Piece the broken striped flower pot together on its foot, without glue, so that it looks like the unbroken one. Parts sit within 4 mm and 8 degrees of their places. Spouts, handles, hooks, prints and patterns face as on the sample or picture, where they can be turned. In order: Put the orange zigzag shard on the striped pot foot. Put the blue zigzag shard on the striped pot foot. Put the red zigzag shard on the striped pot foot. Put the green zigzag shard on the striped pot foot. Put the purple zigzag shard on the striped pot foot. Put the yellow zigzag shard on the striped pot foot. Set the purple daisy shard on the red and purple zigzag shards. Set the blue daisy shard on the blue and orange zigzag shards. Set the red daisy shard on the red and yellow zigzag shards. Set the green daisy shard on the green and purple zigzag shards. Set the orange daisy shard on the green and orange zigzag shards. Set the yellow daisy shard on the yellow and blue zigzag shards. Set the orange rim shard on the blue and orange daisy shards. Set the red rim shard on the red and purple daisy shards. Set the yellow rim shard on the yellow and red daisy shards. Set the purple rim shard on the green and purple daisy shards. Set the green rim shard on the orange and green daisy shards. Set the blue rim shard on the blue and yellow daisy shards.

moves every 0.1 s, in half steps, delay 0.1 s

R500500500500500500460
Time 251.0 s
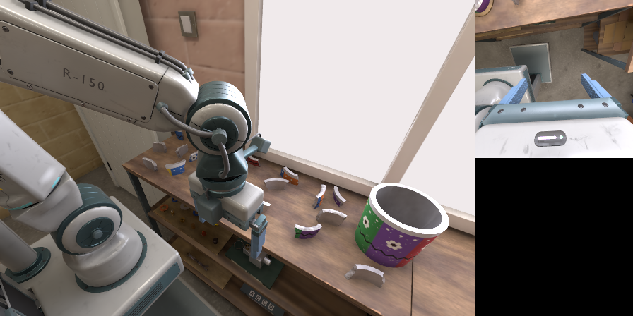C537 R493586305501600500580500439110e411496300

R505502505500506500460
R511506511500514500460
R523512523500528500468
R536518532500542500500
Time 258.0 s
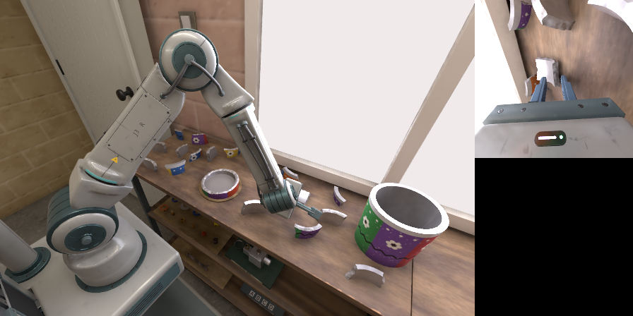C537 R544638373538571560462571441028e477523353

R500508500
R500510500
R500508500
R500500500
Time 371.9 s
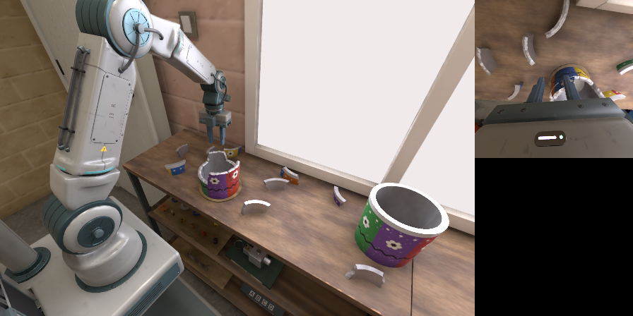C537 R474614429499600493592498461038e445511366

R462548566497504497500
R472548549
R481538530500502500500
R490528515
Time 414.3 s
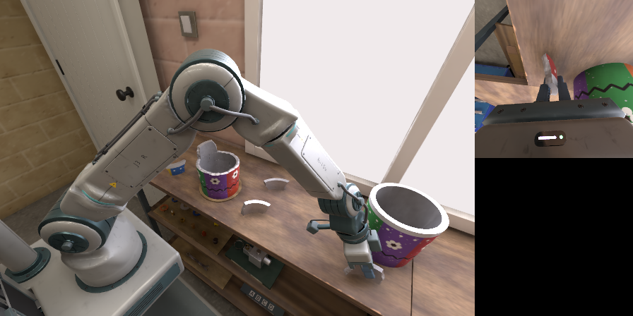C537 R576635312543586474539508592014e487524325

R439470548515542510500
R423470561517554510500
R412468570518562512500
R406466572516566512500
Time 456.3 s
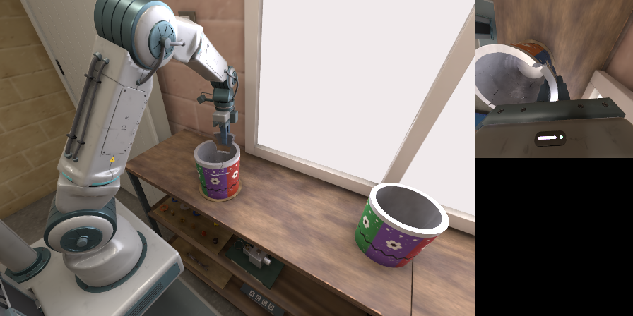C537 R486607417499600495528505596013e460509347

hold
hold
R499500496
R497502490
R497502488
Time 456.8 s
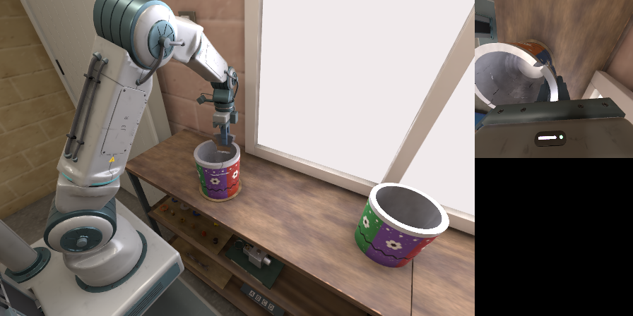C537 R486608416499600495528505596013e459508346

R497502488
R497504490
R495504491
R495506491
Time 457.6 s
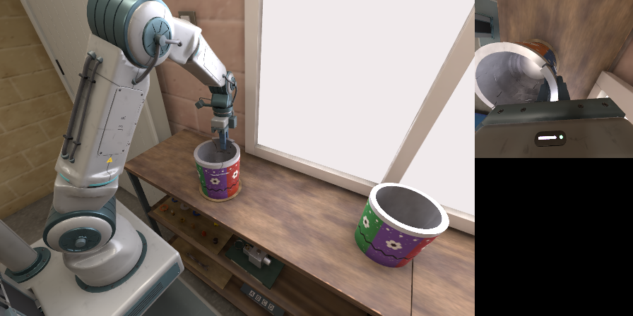C537 R485610413499600495528505596013e459507345

R499510498
R500508500
R500506500
hold
R500500500
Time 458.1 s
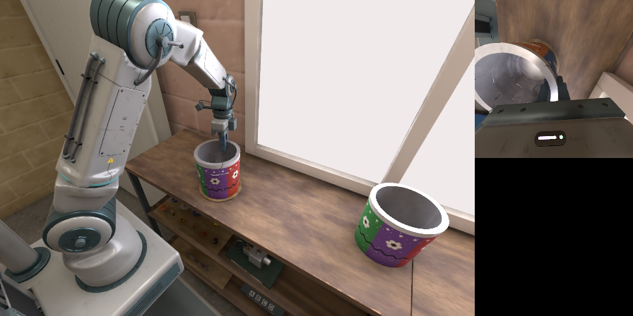C537 R485612412499600495528505596013e460508345

R500500500500500500500
hold
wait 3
R499500498500500500525
hold
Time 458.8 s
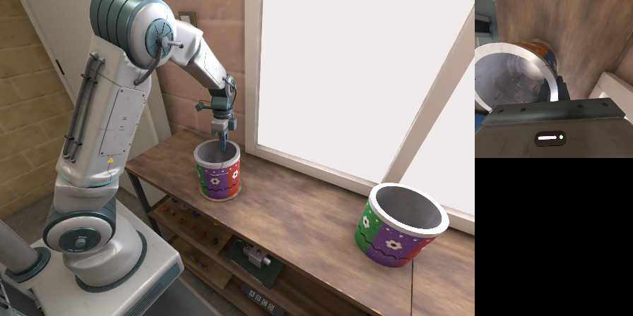C537 R485612413499600495528505596013e460508345

hold
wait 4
R500498500
R500494500
R500486500
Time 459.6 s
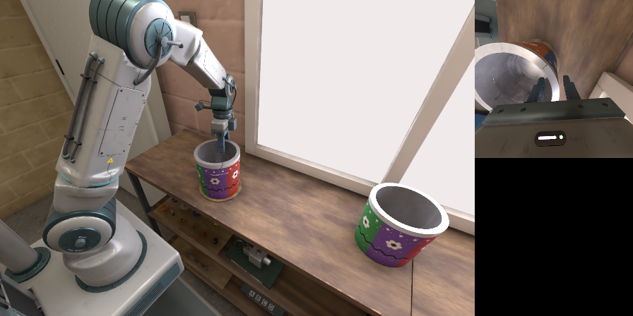C537 R485611412499600495528505596038e459508344

R501476502
R501460502
R501446502
R501434502
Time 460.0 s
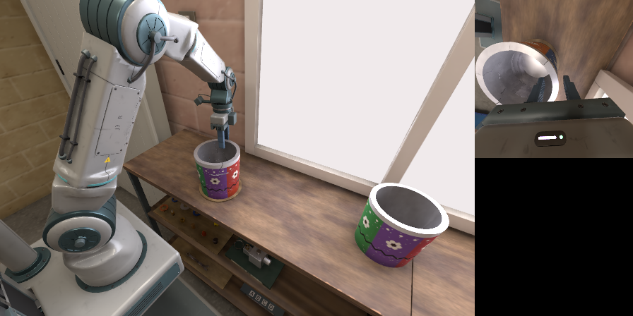C537 R485603413499600495528505596038e456505342

R497432497
R487438485
R479444469
R469446455
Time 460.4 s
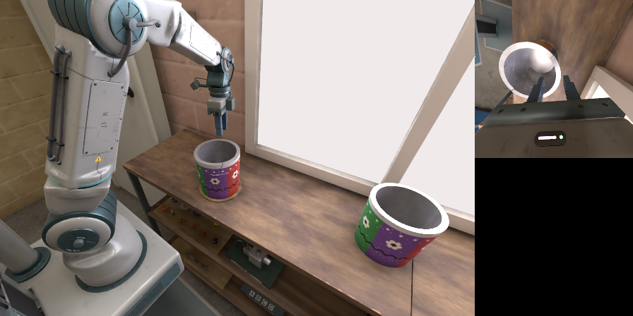C537 R482590409499600495528505596038e448501337

R465450449
R466458453
R476468465
R483478476
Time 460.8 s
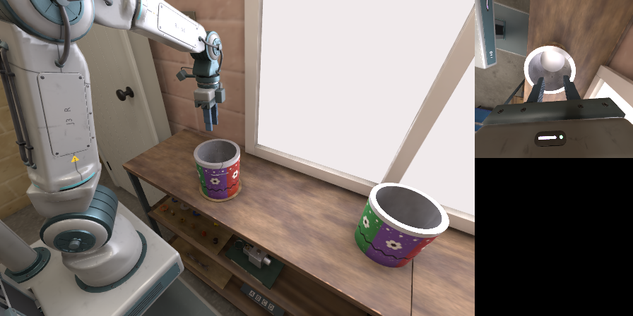C537 R476581400500600495528504596038e434496330

R490488486
hold
hold
R502500499
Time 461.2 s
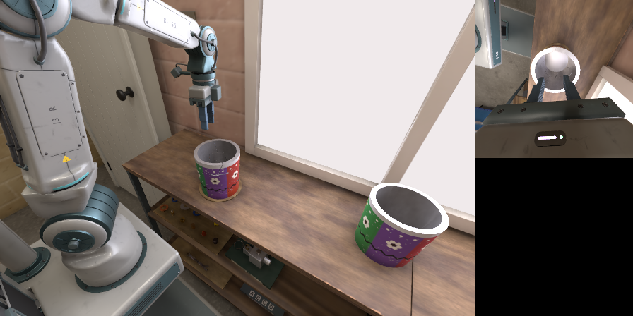C537 R474579398499600495528505596038e431495329

hold
hold
hold
hold
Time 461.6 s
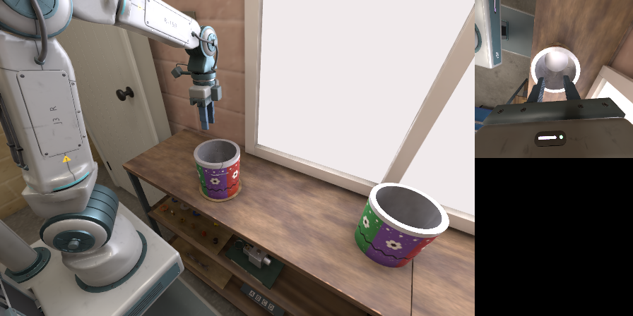C537 R475579398499600495528505596038e431495329

hold
hold
hold
hold
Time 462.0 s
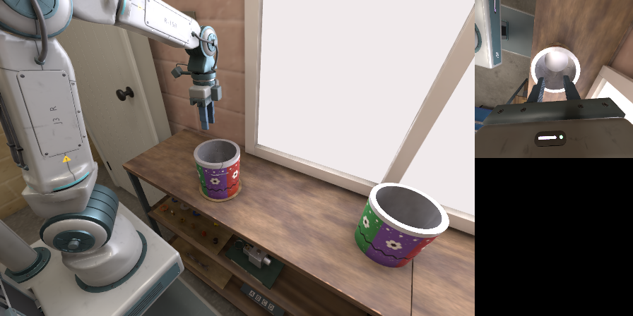C537 R474579398499600495528505596038e431495329

done
